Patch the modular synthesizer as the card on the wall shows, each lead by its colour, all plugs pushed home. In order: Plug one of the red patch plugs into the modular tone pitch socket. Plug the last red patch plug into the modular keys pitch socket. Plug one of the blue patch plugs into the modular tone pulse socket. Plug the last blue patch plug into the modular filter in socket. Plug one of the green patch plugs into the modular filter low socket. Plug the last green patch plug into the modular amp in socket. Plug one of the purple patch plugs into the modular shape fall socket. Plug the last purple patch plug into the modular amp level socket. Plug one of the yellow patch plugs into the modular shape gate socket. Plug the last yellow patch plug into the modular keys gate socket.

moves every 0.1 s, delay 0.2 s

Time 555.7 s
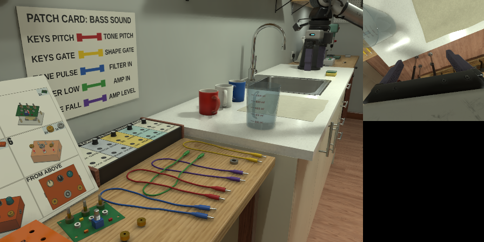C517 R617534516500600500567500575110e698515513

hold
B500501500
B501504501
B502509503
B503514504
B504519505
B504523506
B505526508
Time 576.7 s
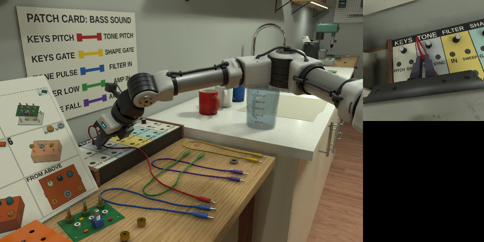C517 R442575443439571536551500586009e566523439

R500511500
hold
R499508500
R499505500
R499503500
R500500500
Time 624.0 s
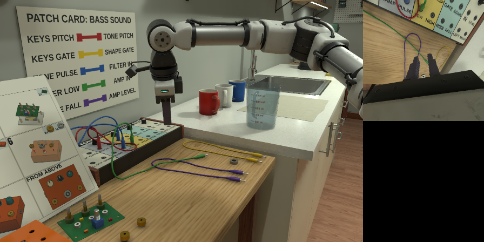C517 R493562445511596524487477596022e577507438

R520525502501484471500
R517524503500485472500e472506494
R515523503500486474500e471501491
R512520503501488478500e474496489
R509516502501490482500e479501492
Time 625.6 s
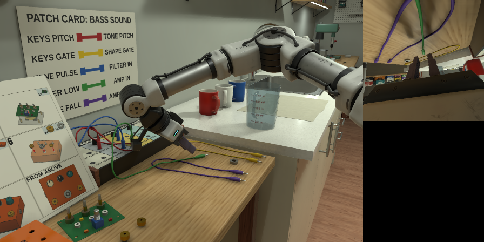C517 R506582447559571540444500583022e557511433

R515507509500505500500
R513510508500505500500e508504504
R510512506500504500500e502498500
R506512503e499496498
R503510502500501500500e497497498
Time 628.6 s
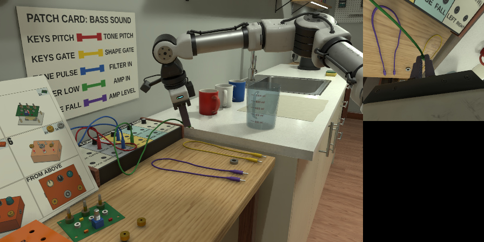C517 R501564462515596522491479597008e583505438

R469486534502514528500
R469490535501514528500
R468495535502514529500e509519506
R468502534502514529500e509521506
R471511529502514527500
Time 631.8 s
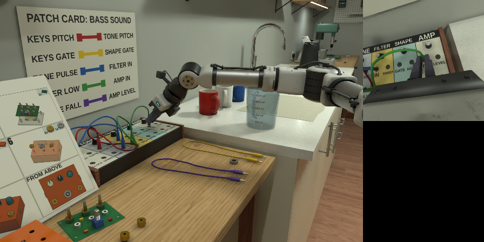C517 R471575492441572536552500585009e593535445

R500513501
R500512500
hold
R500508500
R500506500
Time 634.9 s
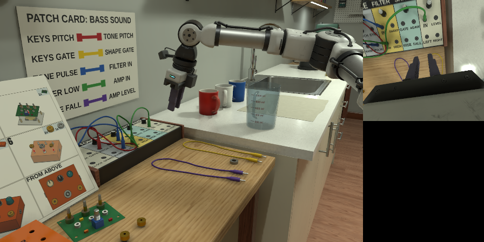C517 R497558468486598512544495590023e593511441

R540509446486496470500e486492497
R539515447486496470500e485498499
R537520450485496471500e483505501
R533528457486497472500e479502499
R527533465487497474500e475504499
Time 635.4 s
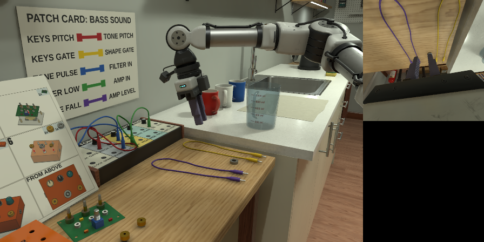C517 R517563442535593491535496593023e587508440

R520533474489497477500e471504498
R514531482491498481500e473509499
R508524490494499488500e480507499
R505517494497499494500e489503499
R503509497e494497498
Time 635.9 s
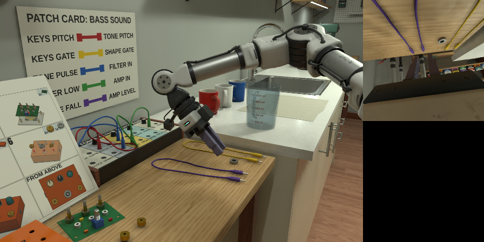C517 R527579430566572479531500595023e575511439

R501505498e496494497
R500502500
hold
hold
hold
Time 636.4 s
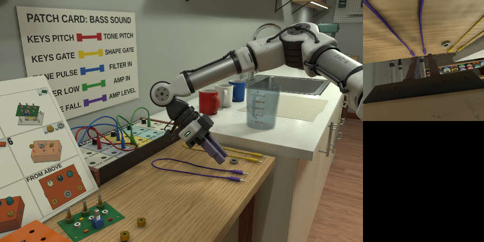C517 R528581429567571479530500595023e573509438

R505501499500501500500
R511503497500502500500
R516505496500503500500
R517507496500503500500
R516509496499503500500
R513512497499503500500
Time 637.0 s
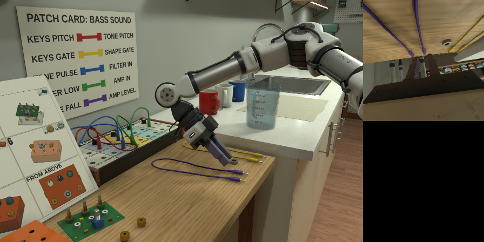C517 R532583428567571477533500594023e579509439

R508512498e505502501
R504511499
R501508499
R500506500
R500503500
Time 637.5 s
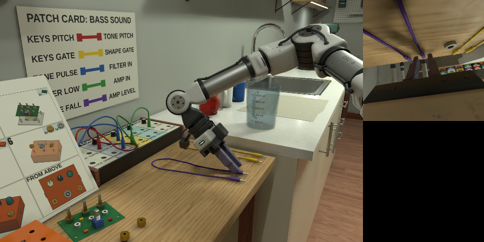C517 R537588427566571474536501593023e581511440

hold
hold
R500502500500500500477
hold
hold
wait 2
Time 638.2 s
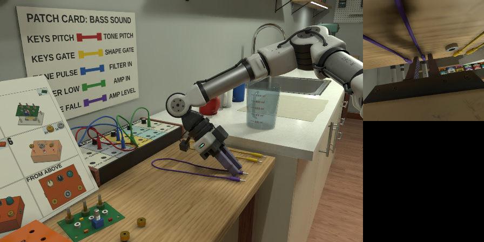C517 R537589427566570474536500593023e581511440

hold
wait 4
R498493501501500502500
R495484503502501505500
R491474507506501511500
R487468511508502516500
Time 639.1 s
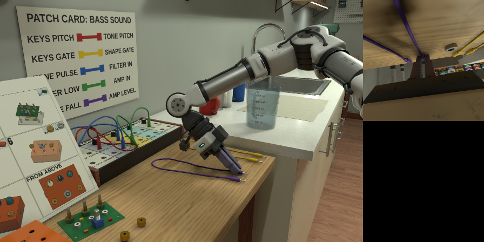C517 R536587427565572475536500593009e582509439

R480463517511502521500e530480494
R473461523512502524500e532493498
R466463529513503526500e528501500
R461467535514503527500e521503500
R457474539515503528500e514513504
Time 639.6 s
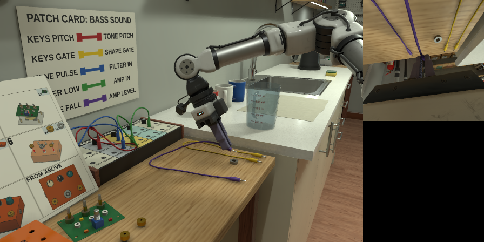C517 R527570435537592487539498592009e596502438

R454480542515503528500
R452485544514503528500
R451488545515503528500
R450491545515502528500e503515505
R451495544515502528500e503517505
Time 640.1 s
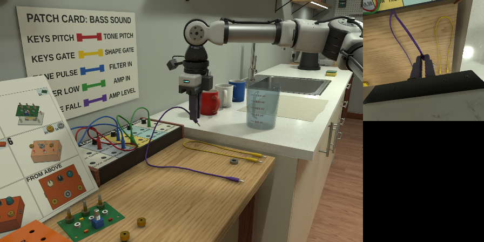C517 R504558455489599509546497589009e600509440

R455506539514502527500e504524506
R462519532513503525500e506532507
R473528522511502520500e508533506
R483530513508501515500e510530504
R491525505505500509500e507520502
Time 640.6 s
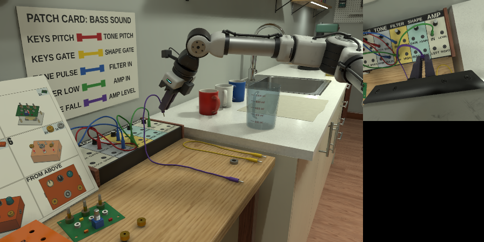C517 R482560474449580531551499586009e602521443

R495519502
R498512500
R499507500
hold
R500502500
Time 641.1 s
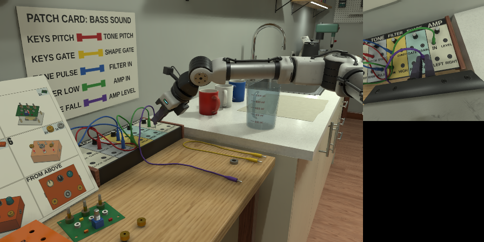C517 R478570477441572536552500586009e603527444

hold
hold
hold
hold
hold
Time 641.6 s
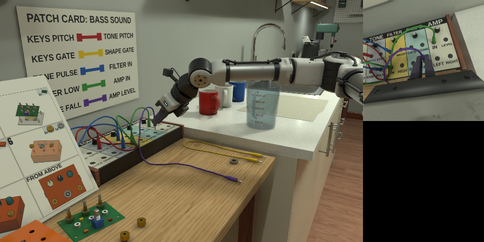C517 R478570477441572536552500586009e603527444

R500501500
R499503500
R499505500
R500506500
R500506500
R500506500
R500506500
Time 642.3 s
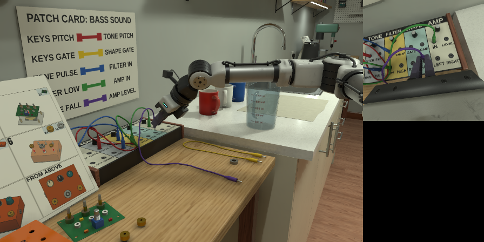C517 R478572477441572536552500586009e603529444

R500507500
R500509500
R499508500
R499508500
R499509500
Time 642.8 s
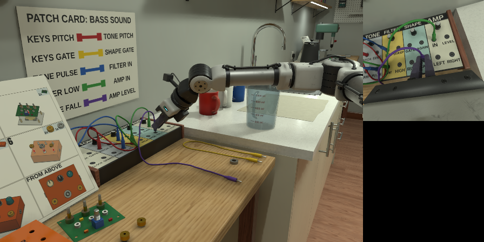C517 R478575477441572536552500586009e603530444

R499511500
R499512500
R499511500
hold
R499508500
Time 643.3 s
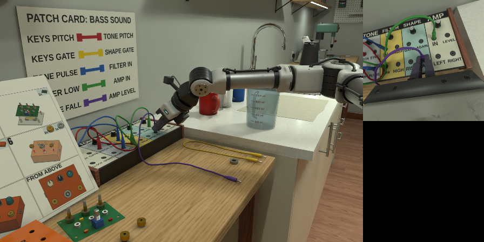C517 R478576477440571537552499586009e603532444

R499506500
R499503500
R499501500e498495500
R499499500
R499498500
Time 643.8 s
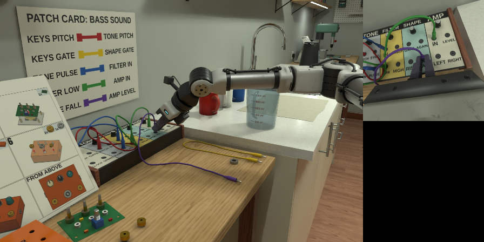C517 R478576477441572536552499586009e603531444

hold
hold
R499498500500500501514
hold
hold
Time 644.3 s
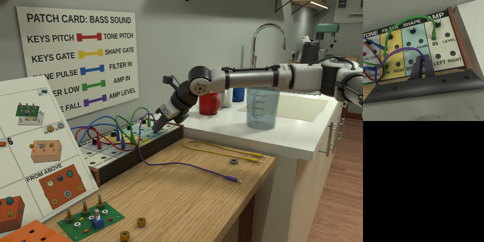C517 R478576477441573536552500586009e603530444

hold
hold
hold
R505493497
R510485494499500499500
R515477491496501494500
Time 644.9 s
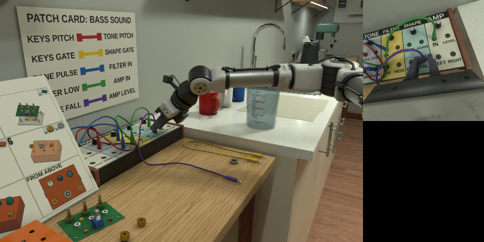C517 R478575476441572536552500586023e603530444

R519475487492501488500
R524474480488501482500e493464495
R530475473484501478500e489463494
R533477465482502476500e486467494
R535483460481502474500e484472494
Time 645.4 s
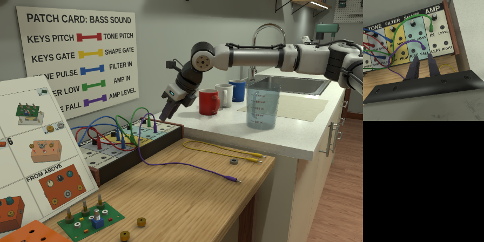C517 R491562467463590522554501584023e603516442

R535491455481502473500e482478495
R535498453481502473500e482485496
R533506452481502474500e481493499
R532512452481502474500e480500501
R530518454481501473500e479507503
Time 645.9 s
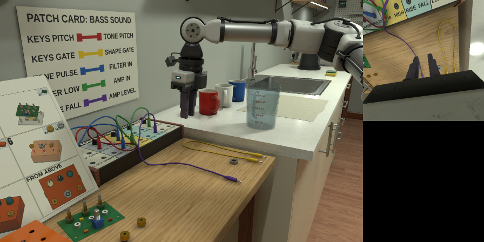C517 R507559447502600496557502582023e596507439

R528525458481501473500e477514504
R524529464481502474500
R520532470483502476500e475519504
R514530479485501480500e475514502
R510526485488501484500e478512501
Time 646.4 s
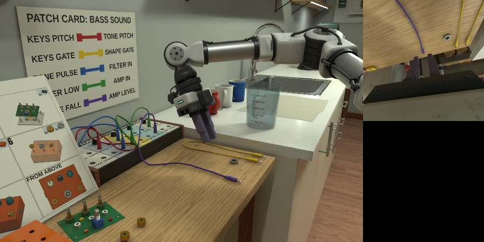C517 R520571428543584466560501580023e585513441

R506520491493501490500e485508500
R504515494497501495500e492502499
R502509497499500498500e495496498
R501505499e497494498
hold
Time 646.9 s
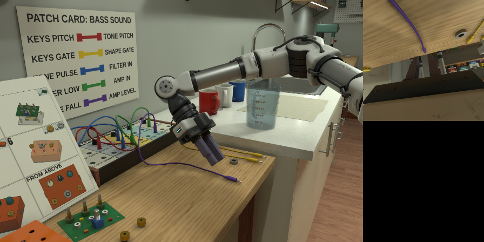C517 R524581423556571457561500579023e578516441

hold
hold
R504502497
R509503494500499500500
R514505491
R515507491500499500500
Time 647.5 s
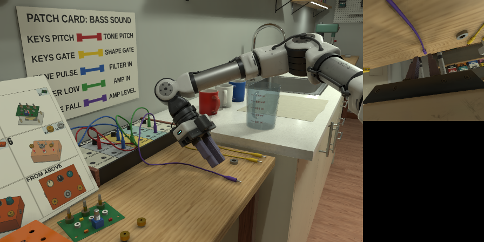C517 R525582422556571457561500579023e579515441

R513510492500498500500
R510512493
R506512496
R503510498
R501508499e498501500
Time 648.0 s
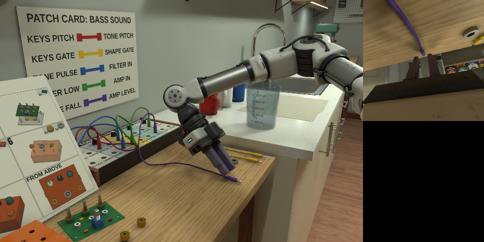C517 R531586418557571459559500581023e584516442

R500506499
R500503500
hold
hold
R500502500500500500477
